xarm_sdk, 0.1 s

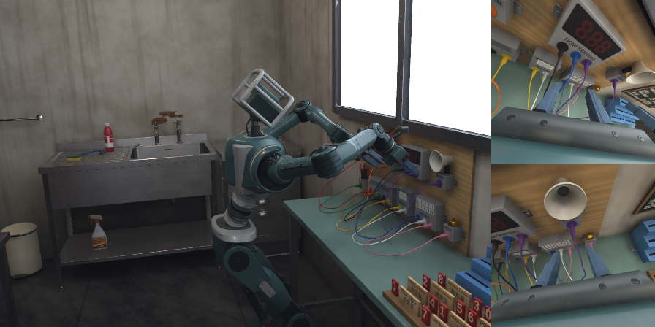R 530 -347 311, 72 -3 -69, -2 -100 2, 50. L 518 -135 291, 74 -31 -59, -2 -89 45, 50. Base. Camera -369 -1802 717, 19 96 -22, 98 -20 -4
right.set_servo_cartesian([530.1, -347.1, 310.7, 178.1, -46.0, 0.4])
right.set_gripper_position(384)
left.set_servo_cartesian([517.9, -135.0, 291.5, 143.0, -42.0, 25.6])
left.set_gripper_position(383)
base.move(0.0, 0.0, 0.0)

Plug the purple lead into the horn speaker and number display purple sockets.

right.set_servo_cartesian([485.8, -344.0, 317.4, 178.2, -41.0, -0.1])
right.set_gripper_position(383)
left.set_servo_cartesian([476.5, -100.8, 276.1, 145.7, -38.6, 22.3])
base.move(-0.2, 0.0, 0.0)
